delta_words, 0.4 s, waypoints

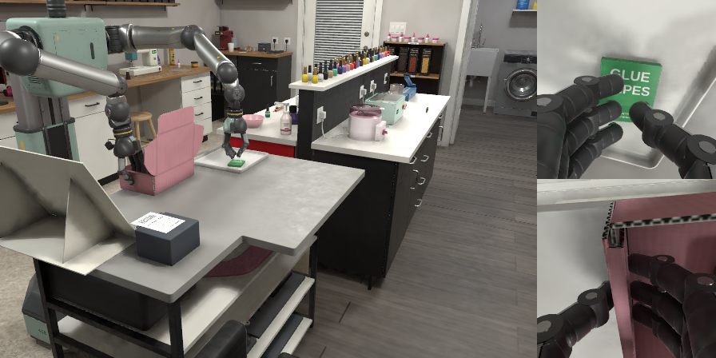R -446 542 1394, 15 99 -7, 44 0 90, 4, tips 0 -13 145, 23 9 147, 0 9 146, -23 9 146. L -123 537 1672, 1 100 -1, 98 -1 -17, 5, tips 0 11 145, 23 -11 147, 0 -12 147, -23 -9 147. Base. Camera 588, 0 36 93, 100 -1 0

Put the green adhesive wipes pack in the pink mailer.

R right 0 tipaway 0 close 4t500520491i500491497m500486494r500492497 L right 0 open 12t500509500i500493500m500493500r500491500 B500500500
